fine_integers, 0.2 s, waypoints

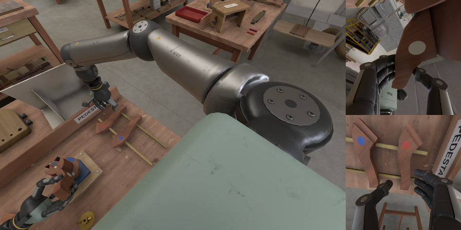R 657 -150 898, 0 -1 -100, 94 33 0, 48, tips 0 -33 145, 23 32 147, 0 32 147, -23 32 147. L 419 145 969, -10 -95 28, 84 7 54, 29, tips 0 25 144, 23 -22 146, 0 -22 146, -23 -22 147. Base. Head -46 56. Camera 104 -50 1506, 38 -40 -83, -72 -69 0
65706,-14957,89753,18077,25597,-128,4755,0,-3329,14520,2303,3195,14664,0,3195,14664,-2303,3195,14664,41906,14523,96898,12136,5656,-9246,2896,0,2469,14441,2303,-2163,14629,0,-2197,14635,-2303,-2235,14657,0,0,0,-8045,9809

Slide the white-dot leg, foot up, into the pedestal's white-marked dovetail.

65723,-14952,89708,18076,25595,-141,4773,0,-3322,14528,2303,3193,14710,0,3193,14710,-2303,3193,14710,42049,14589,96613,12011,5817,-9400,1393,0,-740,13034,2303,-430,14020,0,-396,13971,-2303,-186,13888,-9,3,0,-8045,9809
